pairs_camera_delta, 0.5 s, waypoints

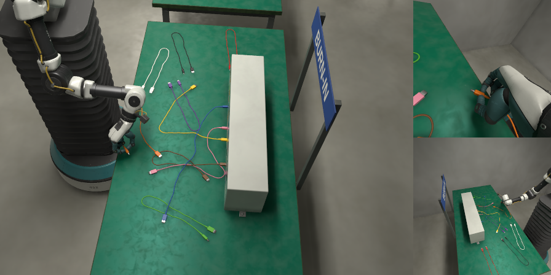R -321 55 1545, 12 74 66, -82 44 -35, 1, tips 18 34 107, 19 54 109, 6 46 61, -10 44 55, -22 43 50. Base. Camera 1344, 3 -57 -82

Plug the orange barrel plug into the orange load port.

position x=-1 y=+0 z=+0 rotation rx=+0.0 ry=+0.1 rz=+0.0 grip=-1 thumb thumb_x=+0 thumb_y=+10 thumb_z=-8 index index_x=+3 index_y=-15 index_z=-11 middle middle_x=+1 middle_y=+0 middle_z=+1 ring ring_x=+0 ring_y=+0 ring_z=+0 little little_x=+1 little_y=-1 little_z=+1 | base forward=-1 left=-12 turn_left=+4.3
